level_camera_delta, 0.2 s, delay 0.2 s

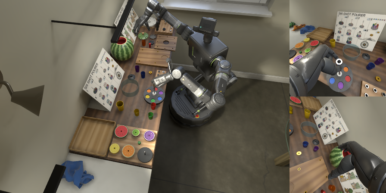R -47 993 1289, 0 100 0, -89 0 -46, 96, tips 15 -12 123, 21 106 124, 4 106 125, -13 107 122, -28 104 102. L 41 1107 875, -28 83 49, 87 1 49, 7, tips 15 -31 124, 15 -62 125, 7 -45 62, -10 -43 56, -22 -42 51. Base. Camera 1314, -2 83 55, 100 3 0

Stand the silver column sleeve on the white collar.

R500500500500500500500 L500549500500500500493t502479492i504522491m500500500r500500500l500500500 B500500500
